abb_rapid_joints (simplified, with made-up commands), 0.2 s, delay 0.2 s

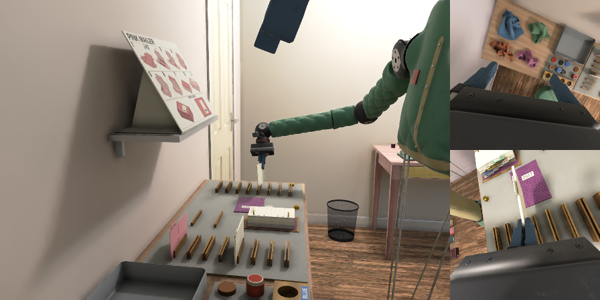R joints -8 65 -1 87 -71 82 -86, 580 -643 136, 5 69 -73, 98 -19 -11, 4. L joints 33 110 -29 104 105 -70 7, 586 761 605, 36 2 -93, 4 -100 0, 110. Torso joints 870. Base. Camera 599 1050 573, 9 -97 -21, -100 -9 -1
T_ROB_R: MoveAbsJ [-7.6,65.0,-0.8,87.1,-70.6,81.5,-86.5], v10, fine, tool0;
T_ROB_R: g_MoveTo 3.9;
T_ROB_L: MoveAbsJ [32.8,110.4,-28.9,104.4,105.2,-69.7,6.9], v10, fine, tool0;
T_ROB_L: g_MoveTo 110.0;
Set_torso [869.7];
Set_base [0.0,0.0,0.0];

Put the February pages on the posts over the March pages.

T_ROB_R: MoveAbsJ [-10.6,61.5,1.9,89.4,-60.1,81.5,-75.4], v200, fine, tool0;
T_ROB_R: g_MoveTo 0.0;
